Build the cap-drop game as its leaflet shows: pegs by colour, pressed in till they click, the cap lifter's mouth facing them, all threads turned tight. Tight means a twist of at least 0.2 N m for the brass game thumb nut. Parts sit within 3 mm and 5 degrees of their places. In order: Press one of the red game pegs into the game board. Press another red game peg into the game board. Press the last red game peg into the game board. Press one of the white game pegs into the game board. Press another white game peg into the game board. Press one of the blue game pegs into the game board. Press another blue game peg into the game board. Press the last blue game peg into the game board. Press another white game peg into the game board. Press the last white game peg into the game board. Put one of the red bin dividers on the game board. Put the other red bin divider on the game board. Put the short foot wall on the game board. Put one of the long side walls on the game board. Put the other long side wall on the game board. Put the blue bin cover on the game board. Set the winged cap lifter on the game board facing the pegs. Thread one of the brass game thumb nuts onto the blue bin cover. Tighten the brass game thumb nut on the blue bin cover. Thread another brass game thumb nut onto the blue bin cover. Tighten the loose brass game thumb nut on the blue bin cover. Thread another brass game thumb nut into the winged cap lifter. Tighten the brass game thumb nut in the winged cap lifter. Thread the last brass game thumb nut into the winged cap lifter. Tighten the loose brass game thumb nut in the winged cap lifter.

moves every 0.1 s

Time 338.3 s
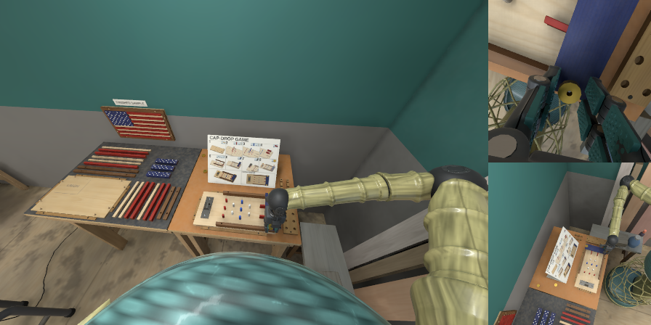C546 R533688323500600500600500509033e647592312

R499499500500446499500
R499500500500446500500e493478510
R500500500500446500500e494480508
R500499500500446500500
R500499500500447500500e490476510
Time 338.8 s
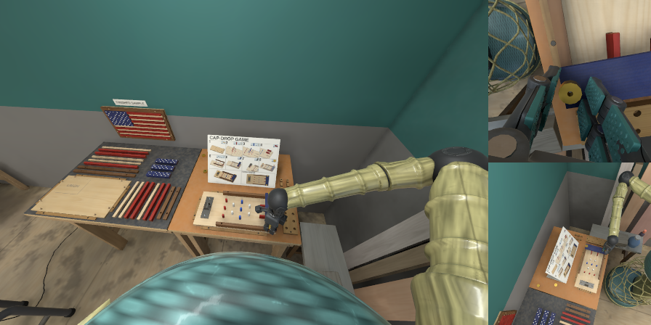C546 R533688323500600500545500589033e643580318

R499499500500447500500e489477510
R499500500500446499500e489479510
R499499500500446499500
R499499500500447500500e486475510
R500500500500446500500e486476509
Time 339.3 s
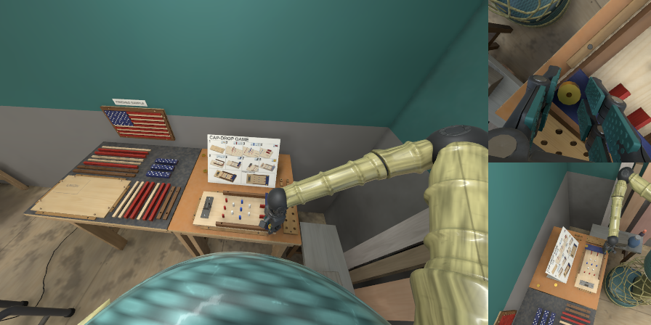C546 R533687323500600500458500591033e636567323

R500500499500446500500e485476509
R500499499500447500500e483475509
R499499500500446500500e482475509
R499500500500445500500e478474510
R500500500500444500500e478473509
